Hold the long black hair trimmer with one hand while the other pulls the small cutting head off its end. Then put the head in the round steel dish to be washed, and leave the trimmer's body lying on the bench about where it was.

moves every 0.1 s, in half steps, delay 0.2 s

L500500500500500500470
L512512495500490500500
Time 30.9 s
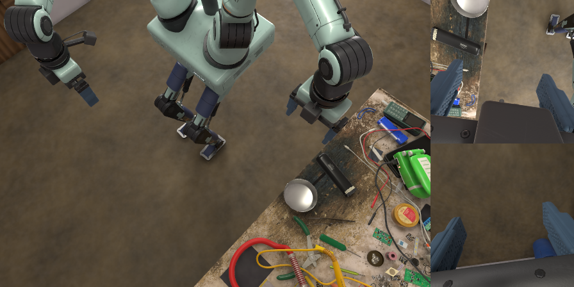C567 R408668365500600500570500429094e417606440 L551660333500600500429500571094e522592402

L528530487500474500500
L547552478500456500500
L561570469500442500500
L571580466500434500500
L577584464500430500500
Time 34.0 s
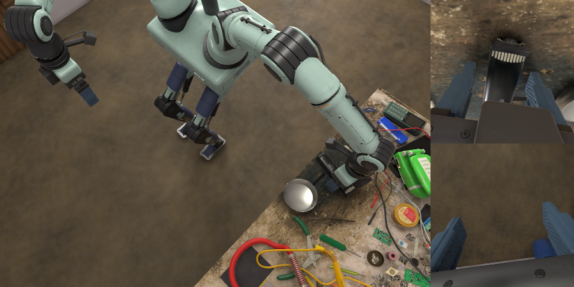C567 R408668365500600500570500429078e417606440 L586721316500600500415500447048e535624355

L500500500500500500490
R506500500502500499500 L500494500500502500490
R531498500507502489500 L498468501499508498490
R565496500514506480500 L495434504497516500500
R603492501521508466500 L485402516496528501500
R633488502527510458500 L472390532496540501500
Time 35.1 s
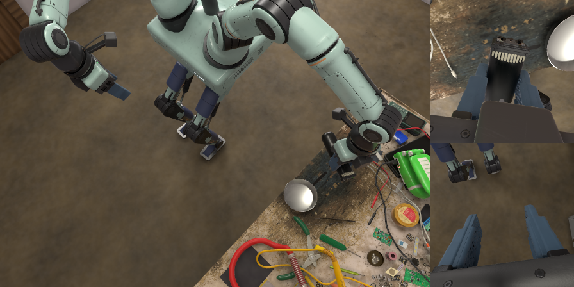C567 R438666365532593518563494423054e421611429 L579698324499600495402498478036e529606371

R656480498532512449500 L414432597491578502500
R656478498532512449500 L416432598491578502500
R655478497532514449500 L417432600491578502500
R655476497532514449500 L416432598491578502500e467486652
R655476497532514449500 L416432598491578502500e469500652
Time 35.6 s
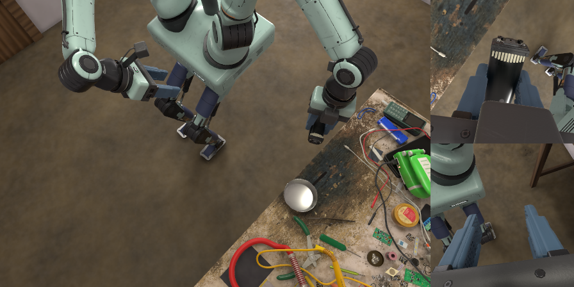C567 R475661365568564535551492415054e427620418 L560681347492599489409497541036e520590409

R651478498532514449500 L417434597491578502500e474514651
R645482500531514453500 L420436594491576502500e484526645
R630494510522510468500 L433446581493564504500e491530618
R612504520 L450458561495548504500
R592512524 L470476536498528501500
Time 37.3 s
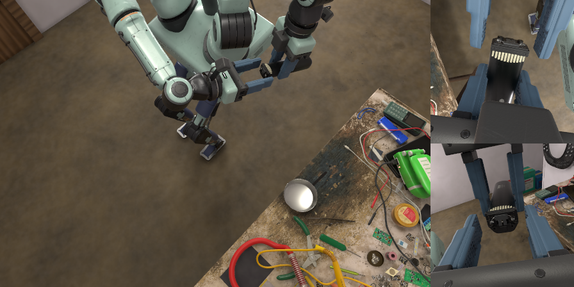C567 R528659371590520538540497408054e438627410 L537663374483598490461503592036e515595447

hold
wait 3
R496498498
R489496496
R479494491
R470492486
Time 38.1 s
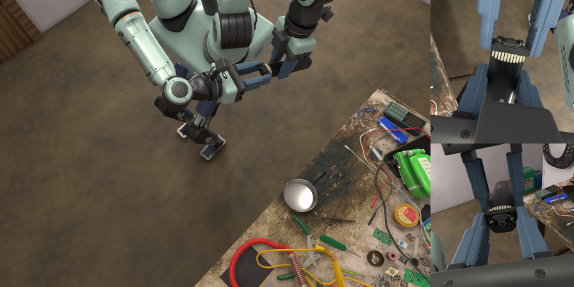C567 R528659371590521538539497408036e438627410 L537663374482598490461503592036e515596447

R463492484
R463492484
R472494489
R485498495
hold
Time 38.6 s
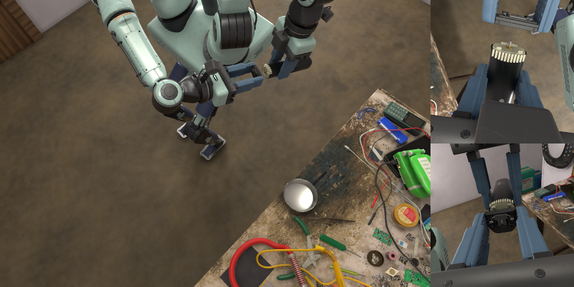C567 R522658368590520538539497408036e436628410 L537663374483598490461503592036e515595447

hold
R500500500
L503502497500498500500
R502506496505502496500 L516512481503484500500
R502512490508504491500 L534524460504466499500
R503520485513508484500 L552536437507448499500
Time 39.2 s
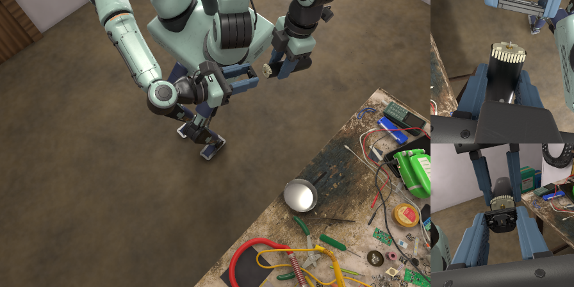C567 R520657367590520538539497408036e435628410 L537663374483598490460503592036e515595446

R503522479513508478500 L563546423509436498500
R502528477516510476500 L571550416509430498500
R502530475516510473500 L573552416509426498500
R501532473519512473500 L575552415509426498500
R502532472519512470500 L573554416510426497500
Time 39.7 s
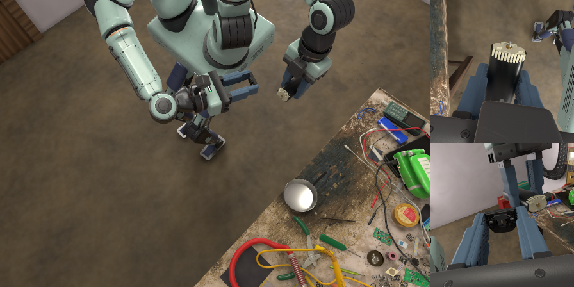C567 R521662364594504534534501406036e432637406 L549672360487599490426498568036e517590422

R502532472521512472500 L572554415510426497500
R502534472521512472500 L572554415509426495500
R501532473518512472500 L574552414507426496500
R499534472518512472500 L573552416509428498500
R499534472518510472500 L573552416509428498500
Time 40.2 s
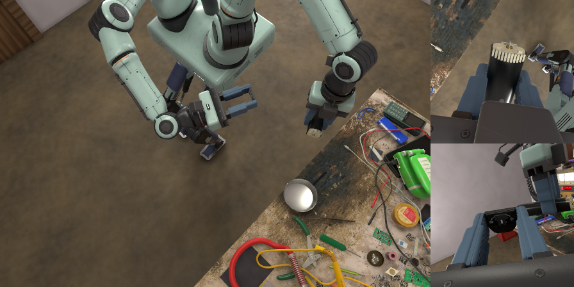C567 R521669358595480525527509404036e430652401 L565684341495600492402496518036e523594393

R499534472521510472500 L572554418510428497500
R499534472521510472500 L570558419510426497500
R499534472521512472500 L564564424509430498500
R499534472518512472500 L550578439506448498500
R499532474516512473500 L535592457502468499500
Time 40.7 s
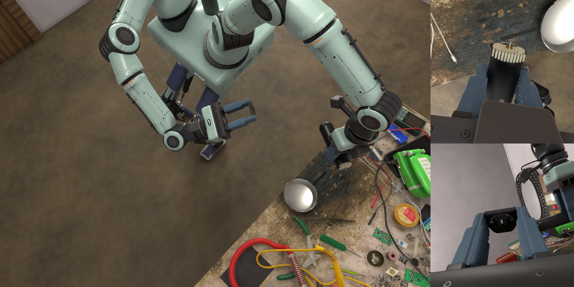C567 R521676351589457513522517404036e431668399 L581696323499600498407499464036e531609368

R496528477516510476500 L517598477
R497524481514508480500 L508594491
R498518486511506485500 L500576497
R499514490508504491500 L500554500
R499506493503502495500 L500528500
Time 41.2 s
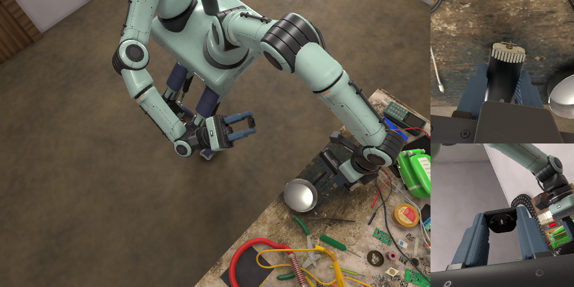C567 R521683346581441500518525405036e435681399 L586715316500600500415500447036e535622357

R500502497 L498512501
hold
hold
hold
L500500500500500500514
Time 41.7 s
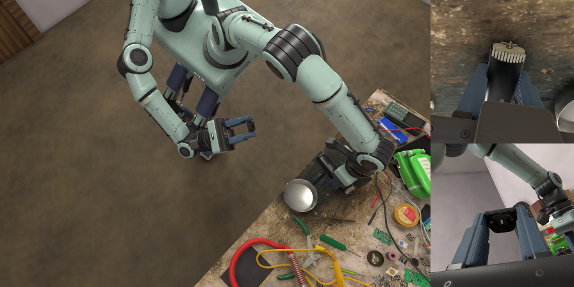C567 R520684345578438498518527405036e436683399 L586721316500600500415500447036e536624356

hold
hold
hold
L500496500
L500470500
L497438500
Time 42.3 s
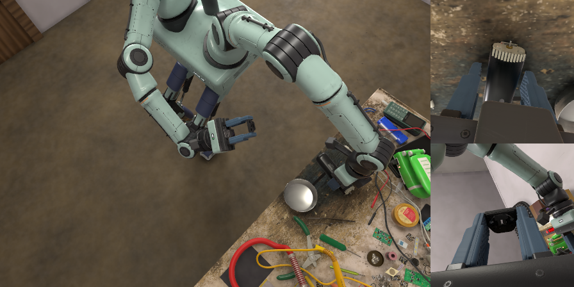C567 R521684345579438498518527405036e436683399 L586721316500600500415500447050e536624356

L485406507500502506500
L466390519500504513500
L433396536498508531500
L402408552496512548500
L380420563495514562500
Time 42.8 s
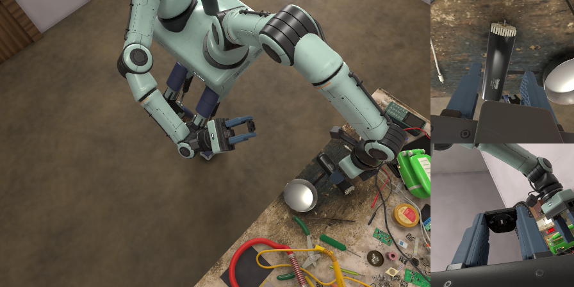C567 R521684345579438498518527405036e436683399 L583705318496600500415496448050e534617361

L371424568493516566500
L367426569495518568500
L365424570495518568500
L368424570495518568500
L371428568493516566500
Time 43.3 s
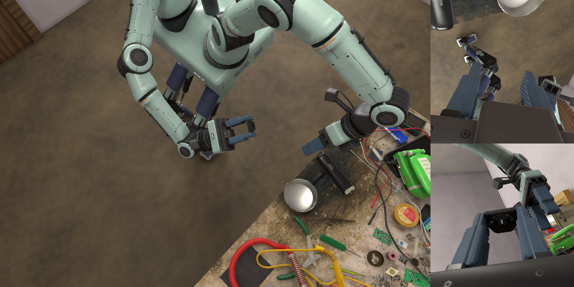C567 R521684345579438498518527405036e436683399 L557687332453588499420457458050e531605373

L376456555496512554500
L385490540497508537500
L402522523500506521500
L418540512
L439542505
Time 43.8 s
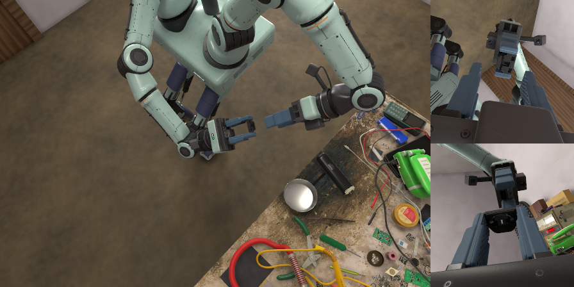C567 R520684345579438498518527405036e436683399 L529678344422563502440427468050e526599382

L454534502500500500500
L474520501
L487510500
hold
hold
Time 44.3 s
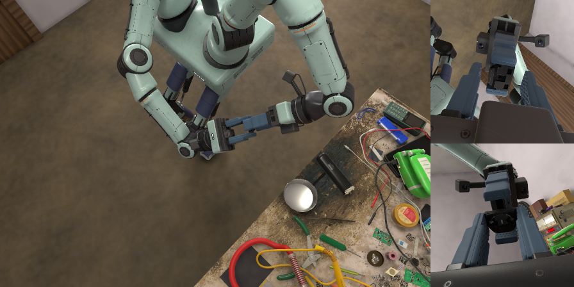C567 R520684345579438498518527405036e436683399 L519685345422562503441426468050e525598383

hold
L500500500500500500468
hold
hold
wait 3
L500498500
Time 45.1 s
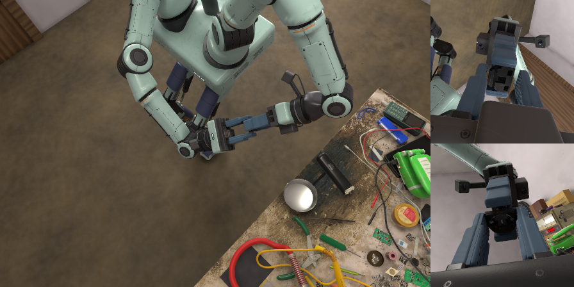C567 R520684345578438498518526405036e436683399 L519685345422562503440426468028e525598383

hold
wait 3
R500502500500500500518
hold
hold
hold
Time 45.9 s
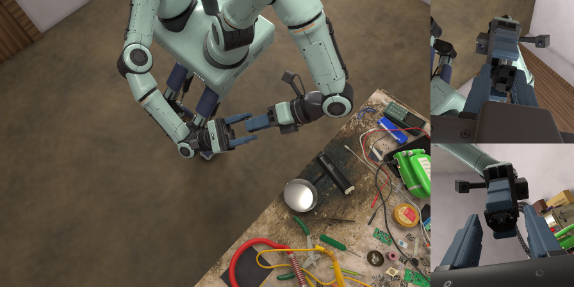C567 R521684345578438498518527405054e436683399 L519685345422562503441426468028e525598383

R497502500 L504498499
R484512500 L523484496
R472524501 L548472488500500497500
R463530500 L572482465500500482500
R464528501 L584502439499500462500
R477518501 L583528416497500444500
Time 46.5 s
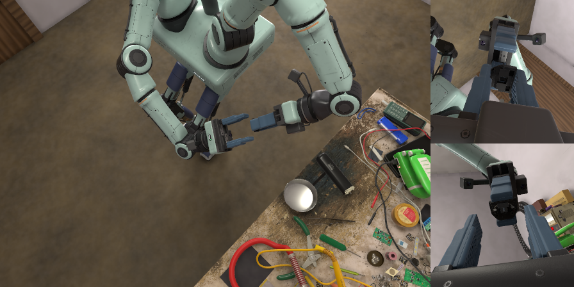C567 R517686345578438497518527405054e435684399 L524682344422563502440427468028e526599382

L579544404498500433500
R497502500 L575552400497500429500
L575554397499500428500
L573556398496500427500
L570560401496500430500
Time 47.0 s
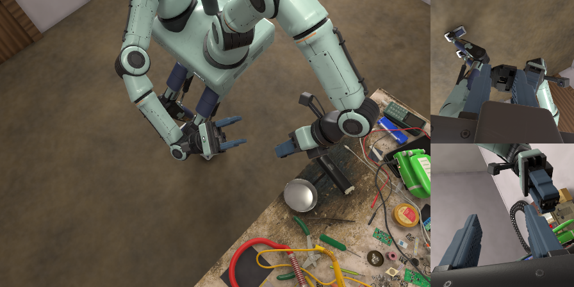C567 R514689345578438498518527405054e433687400 L543690323460592503413463469028e526603376

L559572415495500441500
L547584431495500457500
L529586457498500476500e507542452
L515576477
L505550493
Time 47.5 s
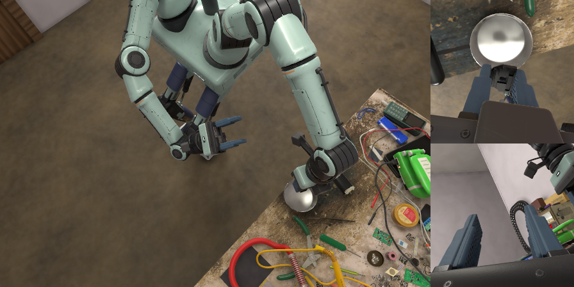C567 R514689345578438498518527405054e433687400 L555704307497600501405497469028e525609366

L499524498499500498500
hold
hold
hold
L498522501
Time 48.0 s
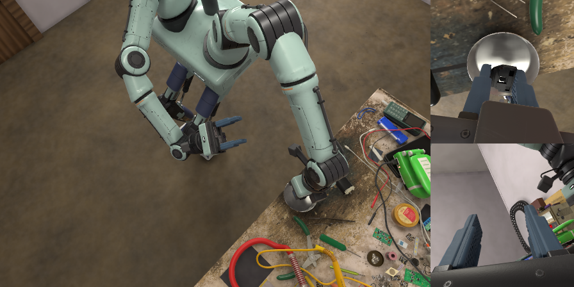C567 R514689345578438498518526405054e433687400 L556712305500600500405500469028e527613362

L496542501
L496554501
L497546500
L500528500
hold
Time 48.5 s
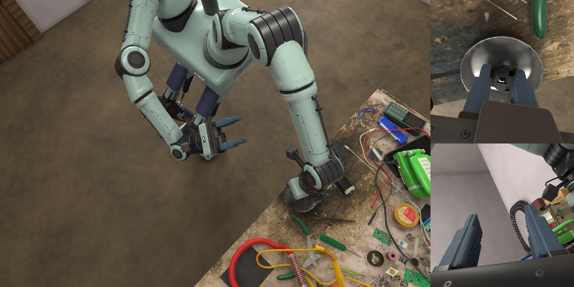C567 R514689345578438498518527405054e433687400 L555718305500600500405500469028e527615360

hold
hold
L500500500500500500510
L500500500500500500508
hold
hold
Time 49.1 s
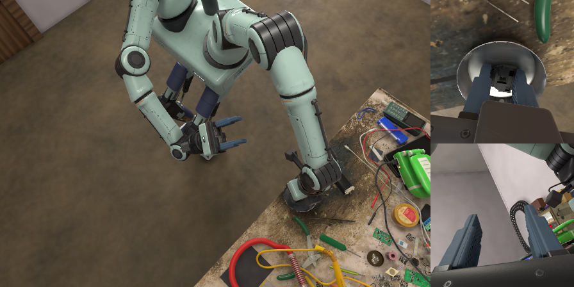C567 R514689345578438498518526405054e433687400 L555721305500600500405500469029e527617358

L500496500
L500476500
L498450501
L498420504
L496402511
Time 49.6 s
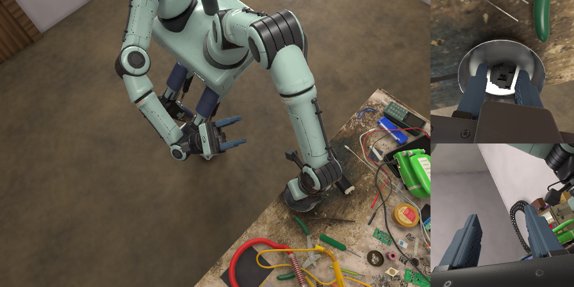C567 R514689345578438498518526405054e433687400 L555719306500600500405500469036e527616359

L491400529
L482408547
L477432554
L479452547
L488476529
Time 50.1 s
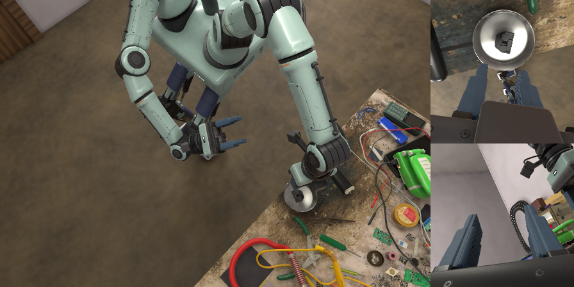C567 R514689345578438498518526405054e433687400 L553699311500600500405500469036e525606369

L493490514
L498498504
hold
hold
hold
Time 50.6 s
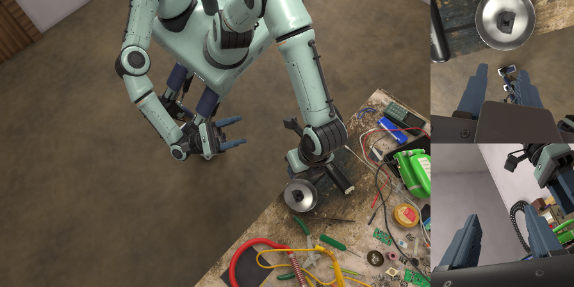C567 R514689345578438498518526405054e433687400 L551695316500600500405500469036e524601377

hold
hold
hold
hold
hold
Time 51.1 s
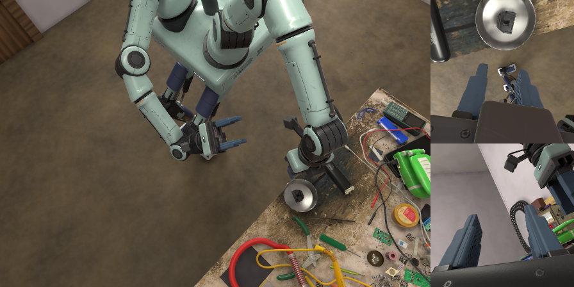C567 R514689345578438498518526405054e433687400 L551695316500600500405500469036e524601377

hold
hold
hold
hold
hold
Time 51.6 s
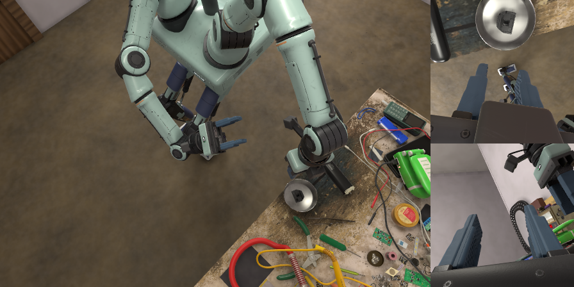C567 R514689345578438498518526405054e433687400 L551695316500600500405500469036e524601377

done
